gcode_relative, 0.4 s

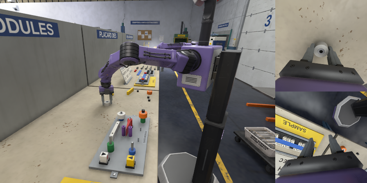R 459 -240 1032, 0 0 -100, -90 43 0, 50. L 541 377 880, 0 0 -100, -57 -82 0, 44. Base. Camera -170 977 1307, 56 -75 -35, -80 -60 2

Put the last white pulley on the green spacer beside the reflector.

T2 G91 G1 X-6.9 Y6.1 Z47.3 A0.0 B0.0 C0.0 S34.0
